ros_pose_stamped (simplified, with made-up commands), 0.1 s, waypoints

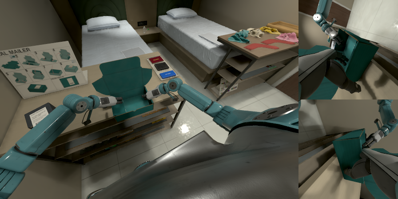R 516 -224 26, 61 -1 -79, 3 100 1, 3, tips 14 47 122, 20 66 124, 4 65 125. L 538 13 57, 50 -5 -87, 10 100 0, 82, tips 15 1 125, 21 -99 125, 4 -93 125. Base. Head -27 53. Camera 129 -32 563, 53 -27 -80, -45 -89 0
right_pose: {position: {x: 0.5158, y: -0.2239, z: 0.0256}, orientation: {x: 0.017, y: 0.946, z: 0.000, w: 0.323}}
right_gripper: {position: 0.0033}
right_thumb: {thumb_x: 0.0139, thumb_y: 0.0471, thumb_z: 0.1223}
right_index: {index_x: 0.0202, index_y: 0.0656, index_z: 0.1242}
right_middle: {middle_x: 0.0039, middle_y: 0.0651, middle_z: 0.1251}
left_pose: {position: {x: 0.5379, y: 0.0130, z: 0.0571}, orientation: {x: 0.047, y: 0.965, z: -0.015, w: 0.259}}
left_gripper: {position: 0.0819}
left_thumb: {thumb_x: 0.0149, thumb_y: 0.0009, thumb_z: 0.1247}
left_index: {index_x: 0.0212, index_y: -0.0993, index_z: 0.1252}
left_middle: {middle_x: 0.0039, middle_y: -0.0929, middle_z: 0.1251}
base: {forward: 0.0000, left: 0.0000, turn_left: 0.000}
head: {pan: -0.470, tilt: 0.930}

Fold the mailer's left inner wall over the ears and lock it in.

right_pose: {position: {x: 0.5149, y: -0.2253, z: 0.0129}, orientation: {x: 0.013, y: 0.943, z: -0.003, w: 0.332}}
right_gripper: {position: 0.0000}
right_thumb: {thumb_x: 0.0178, thumb_y: 0.0711, thumb_z: 0.1094}
right_index: {index_x: 0.0201, index_y: 0.0515, index_z: 0.1204}
right_middle: {middle_x: 0.0043, middle_y: 0.0533, middle_z: 0.1213}
left_pose: {position: {x: 0.5410, y: 0.0119, z: 0.0494}, orientation: {x: 0.044, y: 0.966, z: -0.014, w: 0.255}}
left_gripper: {position: 0.0742}
left_thumb: {thumb_x: 0.0149, thumb_y: -0.0038, thumb_z: 0.1246}
left_index: {index_x: 0.0213, index_y: -0.0976, index_z: 0.1255}
left_middle: {middle_x: 0.0039, middle_y: -0.0866, middle_z: 0.1251}
base: {forward: 0.0000, left: -0.0001, turn_left: 0.000}
